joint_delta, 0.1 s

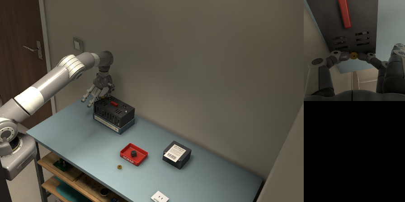R joints 24 63 35 60 -55 81 -169, 756 -89 138, -4 2 -100, -89 45 5, 18, tips 0 -24 157, 30 116 165, 0 18 159, -30 119 161. Torso joints 874. Base. Camera -629 -861 1272, 77 25 -58, 37 -93 9

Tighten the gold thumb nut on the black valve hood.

R498496492502513495571484t500504499i500495504m500494498r500492506 B500500500
